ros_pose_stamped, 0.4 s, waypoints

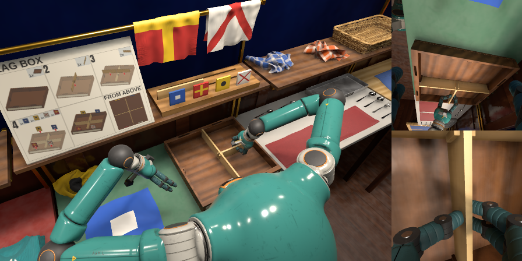R 443 -266 832, 35 3 -94, 94 -1 35, 1, tips 0 1 139, 12 19 146, -12 19 146. L 360 177 1023, 15 -49 -86, 98 21 5, 126, tips 0 75 145, 12 -74 147, -12 -74 147. Base. Camera -167 324 1795, 61 -34 -71, -48 -88 2
right_pose: {position: {x: 0.4427, y: -0.2663, z: 0.8325}, orientation: {x: 0.697, y: 0.695, z: 0.134, w: 0.115}}
right_gripper: {position: 0.0012}
right_thumb: {thumb_x: 0.0000, thumb_y: 0.0005, thumb_z: 0.1395}
right_index: {index_x: 0.0115, index_y: 0.0189, index_z: 0.1455}
right_middle: {middle_x: -0.0115, middle_y: 0.0187, middle_z: 0.1455}
left_pose: {position: {x: 0.3603, y: 0.1766, z: 1.0232}, orientation: {x: 0.611, y: 0.746, z: -0.149, w: 0.220}}
left_gripper: {position: 0.1261}
left_thumb: {thumb_x: 0.0000, thumb_y: 0.0751, thumb_z: 0.1455}
left_index: {index_x: 0.0115, index_y: -0.0740, index_z: 0.1466}
left_middle: {middle_x: -0.0115, middle_y: -0.0740, middle_z: 0.1466}
base: {forward: 0.0000, left: 0.0000, turn_left: 0.000}

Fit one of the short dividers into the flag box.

right_pose: {position: {x: 0.4427, y: -0.2661, z: 0.8320}, orientation: {x: 0.697, y: 0.696, z: 0.133, w: 0.115}}
right_gripper: {position: 0.0261}
right_thumb: {thumb_x: 0.0000, thumb_y: -0.0185, thumb_z: 0.1445}
right_index: {index_x: 0.0115, index_y: 0.0309, index_z: 0.1445}
right_middle: {middle_x: -0.0115, middle_y: 0.0307, middle_z: 0.1445}
left_pose: {position: {x: 0.3610, y: 0.1762, z: 1.0244}, orientation: {x: 0.611, y: 0.746, z: -0.148, w: 0.220}}
left_index: {index_x: 0.0115, index_y: -0.0741, index_z: 0.1465}
left_middle: {middle_x: -0.0115, middle_y: -0.0741, middle_z: 0.1465}
base: {forward: -0.0001, left: -0.0005, turn_left: 0.001}
